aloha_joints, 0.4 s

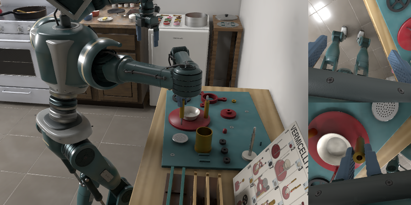R joints 107 78 -112 130 -94 89 -41, 333 -331 987, 0 -11 -99, -100 -6 1, 18. L joints 112 11 -87 87 -69 98 -102, 416 -16 1161, 0 0 -100, 0 -100 0, 110. Torso joints 432. Base. Camera -459 -1047 1608, 57 65 -50, 74 -67 -1
[1.949, 0.196, -1.524, 1.523, -1.204, 1.703, -1.781, 1.00, 1.876, 1.359, -1.951, 2.271, -1.646, 1.557, -0.723, 0.17, 0.432, 0.000, 0.000, 0.000]

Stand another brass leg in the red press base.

[1.950, 0.196, -1.523, 1.523, -1.203, 1.704, -1.781, 1.00, 1.829, 1.340, -2.050, 2.257, -1.743, 1.447, -0.703, 0.14, 0.431, 0.000, 0.000, 0.000]
